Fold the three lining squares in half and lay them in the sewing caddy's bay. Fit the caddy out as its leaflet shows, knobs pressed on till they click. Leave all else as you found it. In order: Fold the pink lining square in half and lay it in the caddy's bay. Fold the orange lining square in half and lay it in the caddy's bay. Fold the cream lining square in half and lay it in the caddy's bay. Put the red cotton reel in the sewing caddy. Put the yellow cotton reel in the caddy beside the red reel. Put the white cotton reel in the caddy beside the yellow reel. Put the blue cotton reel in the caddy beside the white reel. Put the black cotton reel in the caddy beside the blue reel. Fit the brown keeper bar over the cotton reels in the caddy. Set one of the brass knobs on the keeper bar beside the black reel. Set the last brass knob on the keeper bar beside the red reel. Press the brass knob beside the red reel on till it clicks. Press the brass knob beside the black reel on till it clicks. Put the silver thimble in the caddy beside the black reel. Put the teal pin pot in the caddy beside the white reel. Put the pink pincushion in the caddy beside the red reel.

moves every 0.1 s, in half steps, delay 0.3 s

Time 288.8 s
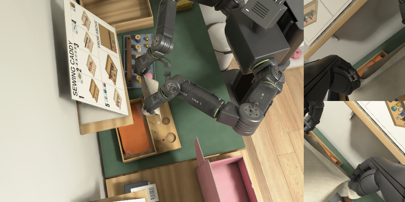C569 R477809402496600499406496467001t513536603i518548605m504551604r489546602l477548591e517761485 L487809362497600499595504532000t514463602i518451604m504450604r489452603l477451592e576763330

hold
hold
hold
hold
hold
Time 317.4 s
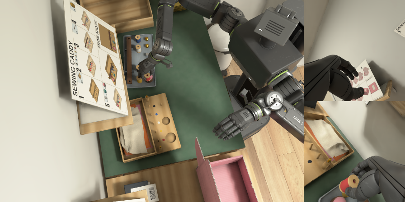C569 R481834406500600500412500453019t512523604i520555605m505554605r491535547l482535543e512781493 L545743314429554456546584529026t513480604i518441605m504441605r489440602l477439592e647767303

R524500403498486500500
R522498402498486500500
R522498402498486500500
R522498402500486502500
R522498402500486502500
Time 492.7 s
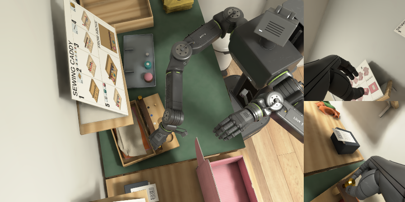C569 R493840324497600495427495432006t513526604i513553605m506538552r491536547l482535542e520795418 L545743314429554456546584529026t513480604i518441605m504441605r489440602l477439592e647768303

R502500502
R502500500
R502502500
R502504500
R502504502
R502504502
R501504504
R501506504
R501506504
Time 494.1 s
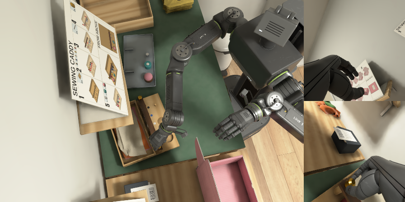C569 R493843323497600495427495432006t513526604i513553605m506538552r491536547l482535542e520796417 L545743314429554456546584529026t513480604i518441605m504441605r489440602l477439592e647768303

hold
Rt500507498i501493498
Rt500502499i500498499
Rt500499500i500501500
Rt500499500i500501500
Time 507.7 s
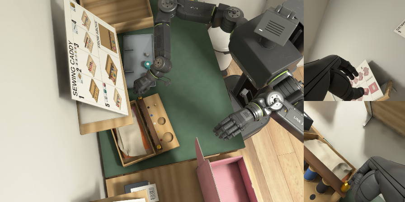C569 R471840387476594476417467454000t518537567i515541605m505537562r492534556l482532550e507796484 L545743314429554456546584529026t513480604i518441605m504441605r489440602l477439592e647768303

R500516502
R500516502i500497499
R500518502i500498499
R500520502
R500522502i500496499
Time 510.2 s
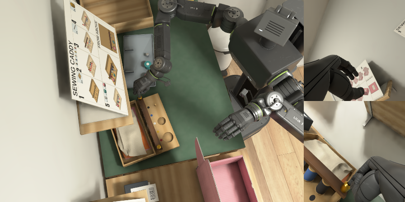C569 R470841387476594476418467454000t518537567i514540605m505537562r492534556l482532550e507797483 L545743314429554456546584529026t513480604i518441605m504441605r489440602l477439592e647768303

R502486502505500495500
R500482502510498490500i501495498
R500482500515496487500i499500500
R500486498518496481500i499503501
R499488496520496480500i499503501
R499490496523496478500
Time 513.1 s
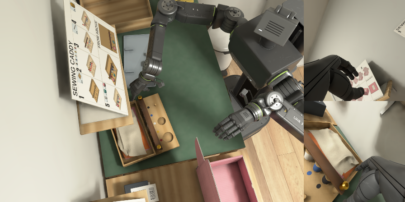C569 R471837386501600501416502445054t513493604i513583606m505537562r492534556l482532550e506788473 L545743314429554456546584529026t513480604i518441605m504441605r489440602l477439592e647768303

R502512500t500512500i500489500
R502512500t500511500i500488500
R502512502t500504500i500496500r500500499l500500499
R502514502498500502500t500498500i500499500r499500500
R502514502t500502500i500498500
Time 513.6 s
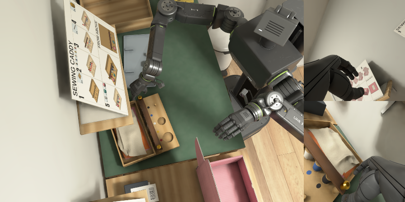C569 R470839386501600501416501445027t513512605i513567605m505537562r492534556l482532550e506789473 L545743314429554456546584529026t513480604i518441605m504441605r489440602l477439592e647768303

R502514502t500502500i500495500
R502512502t501508499i501491499m500500498r500501498l500501499
R500512502t500501500i500499500m499500500r501500500l500500501
R500510500t500501500m500500501l500500501
R500508500500500502500r500500501
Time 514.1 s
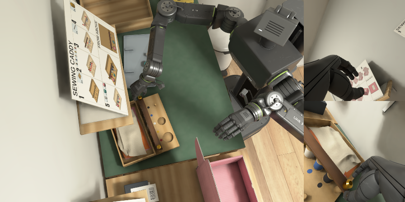C569 R470842386500600500416500445019t513516605i513560605m505537562r491533555l482532550e505791473 L545743314429554456546584529026t513480604i518441605m504441605r489440602l477439592e647768303

R502506500
hold
hold
hold
Rt500503500i500497500
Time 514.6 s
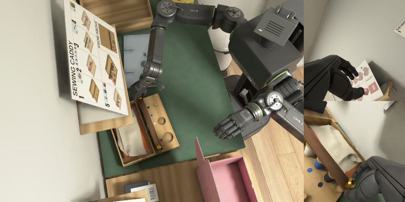C569 R470844386499600500416499445017t513518605i513560605m505537563r492534555l482533550e505792473 L545743314429554456546584529026t513480604i518441605m504441605r489440602l477439592e647768303

Rt500506500i500495500
Ri500495500
Rt500505500i500495500
Rt500504500i500495500
Rt499504500i500495500
Rt499500500i500494500
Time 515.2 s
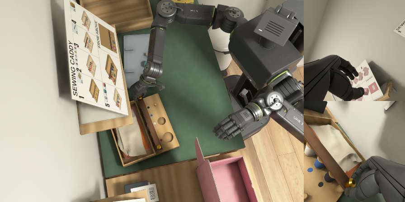C569 R470844386499600500416499445010t513523605i513556605m505537563r491534555l482533550e505792473 L545743314429554456546584529026t513480604i518441605m504441605r489440602l477439592e647768303

Rt500503499i500496499
Rt501508497i501492497m500500498r500500498l501500498
Rt501512496i502490496m500500497
Rr500500497
Rt501512497i502490497m500500497l501500498
Rt501511497m500500497r500500498
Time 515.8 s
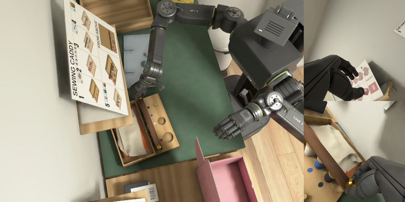C569 R470844386499600500416499445006t513526604i513551605m506537561r492534554l482533549e505792473 L545743314429554456546584529026t513480604i518441605m504441605r489440602l477439592e647768303

Rr500500498l501500498
Rm500500497r500500498l500500498
hold
Rm500500497r500500498l500500498
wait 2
Rm500501498r500501498l500501499
hold
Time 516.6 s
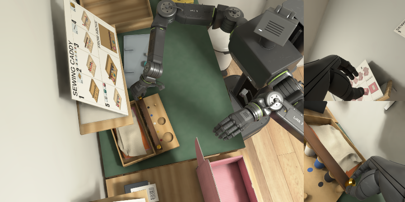C569 R470844386499600500416499445006t513526604i514552605m506537554r492533549l482533545e505792473 L545743314429554456546584529026t513480604i518441605m504441605r489440602l477439592e647768303

hold
hold
R502496500
hold
Rt502511497r500501499l500501499
R502494500
hold
R502492500
hold
R502498500
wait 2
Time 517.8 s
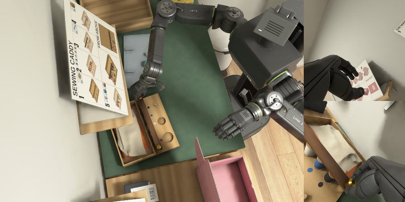C569 R470844386499600500416499445006t513526604i514551605m506538553r492535547l482535543e505792473 L545743314429554456546584529026t513480604i518441605m504441605r489440602l477439592e647768303

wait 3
Rt502509498i501492498r500501500
Rt500503499i500497499
Rt500499500i500501500r500499500
Rt500499500i500501500r500499500
Rt500498500i500502500
Rt500498500i500502500
Rt500495500i500506500m500500501r500500501l500500501
Rt500495500i499506500m500499504r500498502l500500502
Rt500497500m500500505r500499505l500499502
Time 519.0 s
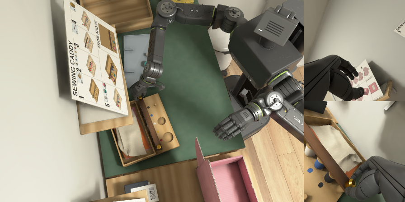C569 R470844386499600500416499445010t513523605i513554606m506538553r492535547l482535543e505792473 L545743314429554456546584529026t513480604i518441605m504441605r489440602l477439592e647768303

Rm500500505l501498505
Rm500500505r500500503l500499503
Rr500500502l500500503
Rm500499503r500500502l500500501
Rm500500502l500500501
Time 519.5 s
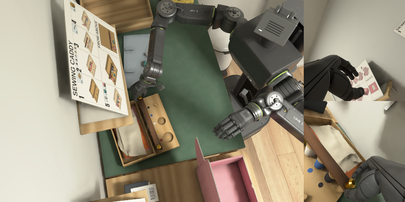C569 R470844386499600500416499445017t513519605i513560606m506537559r492534552l482533547e505792473 L545743314429554456546584529026t513480604i518441605m504441605r489440602l477439592e647768303

Rr500500502l501499502
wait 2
R503490496
R504482489
R509482475500498500500
R513486464
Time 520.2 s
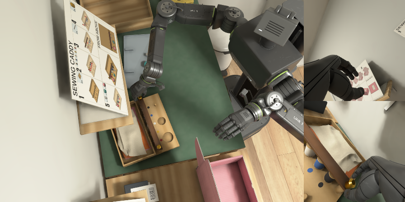C569 R470844386499600500416499445017t513519605i513560606m506537562r492533555l483532550e505792473 L545743314429554456546584529026t513480604i518441605m504441605r489440602l477439592e647768303

R521490447500496500500
R526492434500494500500
R532494421500492500500
R535496415498492500500
R536496411498492500500
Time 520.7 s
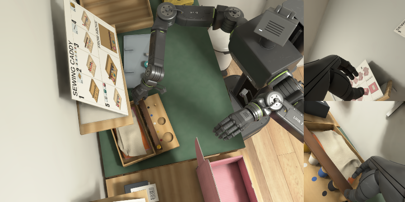C569 R473841377500600500417500444017t513519605i513560606m506537562r492533555l483532550e505790465 L545743314429554456546584529026t513480604i518441605m504441605r489440602l477439592e647768303

R536498411498492500500
R538498414500492500500
R537498416500492500500
R537498416498492500500
R535498415498492500500
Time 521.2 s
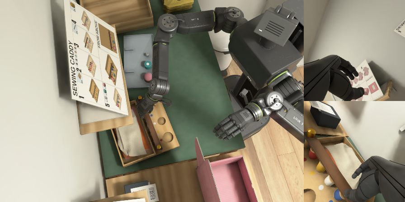C569 R480841358500600500421500439017t513519605i513560606m506537562r492533555l483532550e507791449 L545743314429554456546584529026t513480604i518441605m504441605r489440602l477439592e647768303

R535498417498492502500
R535498417500492502500
R535498419500492502500
R532500421498492500500
R528506430498494500500
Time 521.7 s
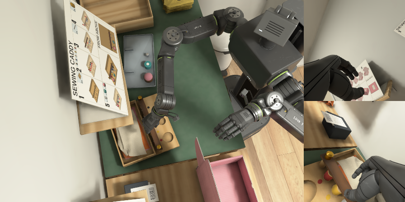C569 R487841340500600500424500434017t513519605i513560606m506537562r492533555l483532550e512792432 L545743314429554456546584529026t513480604i518441605m504441605r489440602l477439592e647768303

R522512441
R517516455e537528446
R512518470e528530463
R507512483
hold
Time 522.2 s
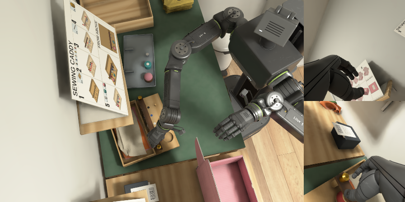C569 R492842326501600500427501432017t513519605i513560606m506537562r492533555l483532550e521795417 L545743314429554456546584529026t513480604i518441605m504441605r489440602l477439592e647768303

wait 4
R501500504
hold
hold
hold
R501498504t500504500i500496500
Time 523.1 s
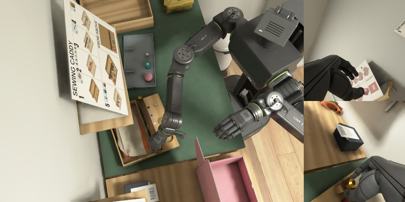C569 R493844323500600500427500432017t513519605i513560606m506537562r492533555l483532550e523798415 L545743314429554456546584529026t513480604i518441605m504441605r489440602l477439592e647768303

Rt500506500i500494500
Ri500494500
Rt500505500i501493500
Rt500504500i501493500
Rt500501500i500496500
Rt501505499i501494498
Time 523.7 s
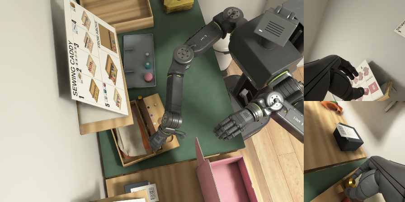C569 R493844323500600500427500432009t513524605i513554606m506537562r492533555l483532550e523798415 L545743314429554456546584529026t513480604i518441605m504441605r489440602l477439592e647768303

Rt501510497i502490496m500500497r500500498l500500498
Rt501511496i502489495
Rt501513496i502488496r500500497l501500498
Rt501512497m500500497l501500498
Rr500500498
Rm500500497r499500498l500500498
hold
Rt502511497m500500498r500500498l500500498
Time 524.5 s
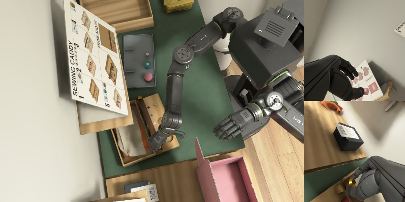C569 R493844323500600500427500432006t512526604i514552606m506537558r492533552l483532547e523798415 L545743314429554456546584529026t513480604i518441605m504441605r489440602l477439592e647768303

hold
Ri501488496m500500498r500501498l500501498
hold
R502496502
Rm500501498r500501499l500501499
R501494504
hold
R501492504
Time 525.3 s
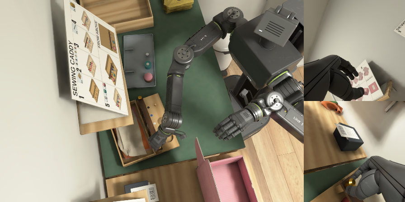C569 R493844323500600500427500432006t513526605i513551606m506537554r492534548l482533544e523797415 L545743314429554456546584529026t513480604i518441605m504441605r489440602l477439592e647768303

Rr499501499l500501499
R501498504
hold
hold
hold
hold
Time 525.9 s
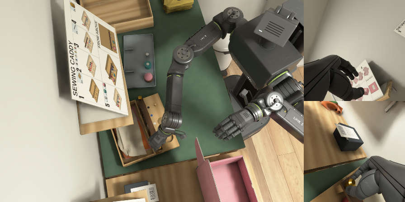C569 R493844323500600500427500432007t513526605i513552606m506538552r491535547l482535542e522797415 L545743314429554456546584529026t513480604i518441605m504441605r489440602l477439592e647768303

hold
Ri502489497r500501500
Rt501505499i501495499
Rt500499500i499500500r500499500
Ri500501500r500499500
Rt500498500i500501500
Rt500498500i500502500
Rt500497500i500503500
Rt500494500i500507499m500499504r500499503l500500502
Rt500496499i500505499m500499505l500499502
Rt500497500r500499506l501498505
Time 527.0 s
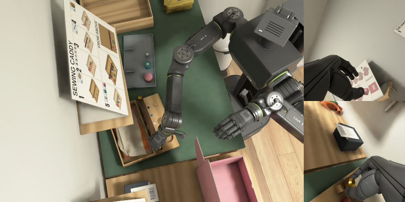C569 R493844323500600500427500432011t513522605i513555606m506538552r491535547l482535542e522797415 L545743314429554456546584529026t513480604i518441605m504441605r489440602l477439592e647768303

Rm499500505l500499503
Rm499500505l501499504
Rr500500503l500499503
Rm500500502r500500502
Rm500500501r500500502
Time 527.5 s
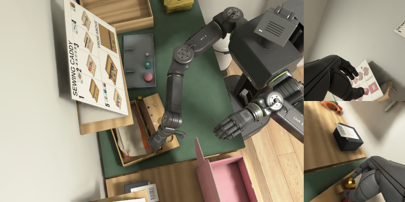C569 R493844323500600500427500432018t513518605i513560605m505537560r491534553l482533547e522797415 L545743314429554456546584529026t513480604i518441605m504441605r489440602l477439592e647768303

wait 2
R499486504
R500474510
R501460527500504502500
R503454547500506502500
R504464572500510500500
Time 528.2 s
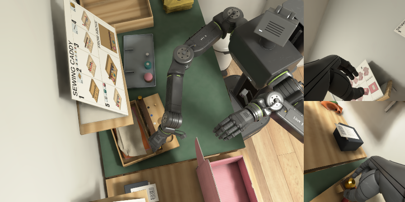C569 R493843323500600500427500432018t513518605i513560605m505537562r491534556l482532550e522797415 L545743314429554456546584529026t513480604i518441605m504441605r489440602l477439592e647768303

R502478590500512500500
R500492602500514500500
R496498609500516500500e457476593
R495500613502516498500e465468595
R495500615502516498500e472458596
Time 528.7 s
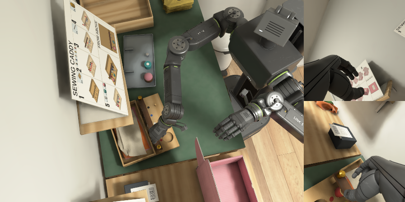C569 R493837335499600499423499436018t513518605i513560605m505537562r491534556l482532550e513791429 L545743314429554456546584529026t513480604i518441605m504441605r489440602l477439592e647768303

R495500617502514498500e479458596
R492500621500514498500e482468598
R490502620500516498500e488470598
R488502622500516498500e496466601
R488502620502516498500
